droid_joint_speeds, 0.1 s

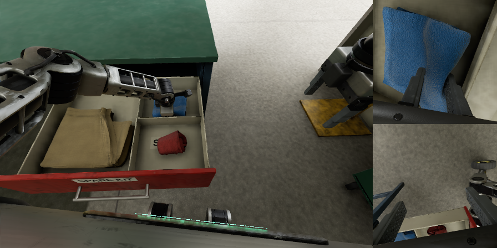R joints 98 67 -98 115 -88 88 -50, 392 -292 331, 0 -1 -100, -99 -13 0, 92. L joints 71 14 -120 60 -115 43 -15, 554 128 57, 34 5 -94, -93 -12 -35, 30. Torso joints 363. Base. Head 6 57. Camera 109 7 641, 54 5 -84, 10 -100 0

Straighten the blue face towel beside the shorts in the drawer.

[0.00, 0.00, 0.00, 0.00, 0.00, 0.00, 0.00, 0.16, 0.15, 0.13, 0.00, 0.35, -0.09, 0.13, 0.18, 0.72, 0.000, 0.000, 0.000, 0.00, 0.00, 0.00]
